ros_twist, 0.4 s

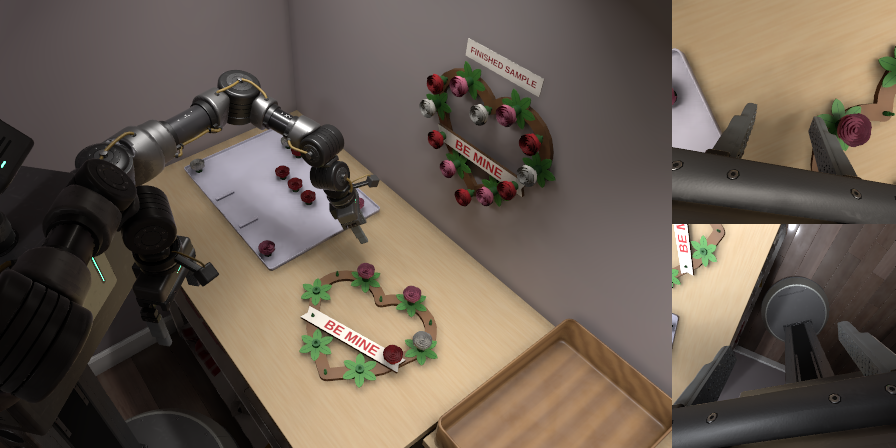R 316 22 418, 0 0 -100, 0 -100 0, 110. L 525 553 94, 37 9 -92, 24 -97 0, 57. Base. Camera 700 -455 1190, -16 67 -72, 98 22 -2

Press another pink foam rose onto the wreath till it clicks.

right_twist: {linear: {x: 0.000, y: 0.000, z: 0.000}, angular: {x: 0.00, y: 0.00, z: 0.00}}
right_gripper: {position: 0.110}
left_twist: {linear: {x: -0.067, y: 0.222, z: -0.007}, angular: {x: -0.10, y: 0.29, z: 0.07}}
left_gripper: {position: 0.057}
cmd_vel: {linear: {x: 0.000, y: 0.000}, angular: {z: 0.000}}
